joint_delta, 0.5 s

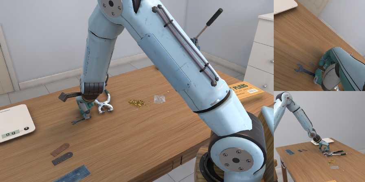R joints 9 37 -18 117 41 -8 -15, 784 -333 -4, 0 0 -100, 67 -74 0, 4, tips 17 33 106, 18 61 108, 6 43 74, -10 40 66, -22 39 60. Torso joints 487. Camera 395 399 581, 18 -85 -50, -98 -21 0

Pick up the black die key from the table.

R500500500500500499500496t500504500i501492500m500500500r500500500l500501500
